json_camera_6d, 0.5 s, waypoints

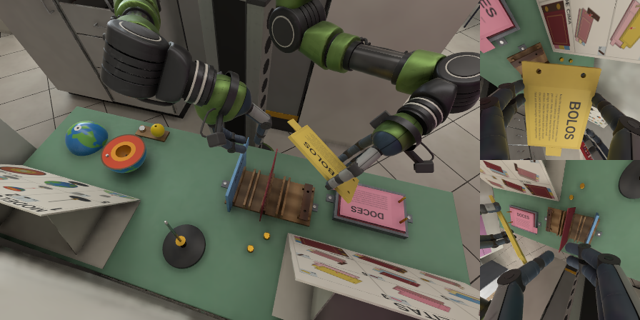R 17 -37 470, 39 48 79, -92 21 33, 17, tips 0 -18 145, 12 16 146, -12 17 146. L 200 24 488, -55 57 61, -54 32 -78, 98, tips 0 56 145, 12 -59 146, -12 -59 146. Base. Camera 653, -1 -55 -83
{"right": {"position": [0.017, -0.037, 0.470], "rotation": [0.011, 0.853, -0.522, -0.920, 0.213, 0.329], "gripper": 0.017, "thumb": [0.000, -0.018, 0.145], "index": [0.012, 0.016, 0.146], "middle": [-0.012, 0.017, 0.146]}, "left": {"position": [0.200, 0.024, 0.488], "rotation": [0.639, 0.757, -0.135, -0.538, 0.316, -0.781], "gripper": 0.098, "thumb": [0.000, 0.056, 0.145], "index": [0.012, -0.059, 0.146], "middle": [-0.012, -0.059, 0.146]}, "base": [0.000, 0.000, 0.000]}

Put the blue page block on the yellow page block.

{"right": {"position": [0.000, -0.021, 0.595], "rotation": [-0.244, 0.679, -0.692, -0.970, -0.159, 0.186], "gripper": 0.018, "thumb": [0.000, -0.018, 0.145], "index": [0.012, 0.016, 0.146], "middle": [-0.012, 0.017, 0.146]}, "left": {"position": [0.348, 0.084, 0.596], "rotation": [0.936, 0.322, -0.143, -0.345, 0.749, -0.566], "gripper": 0.083, "thumb": [0.000, 0.028, 0.144], "index": [0.012, -0.035, 0.147], "middle": [-0.012, -0.037, 0.148]}, "base": [0.000, 0.000, 0.000]}
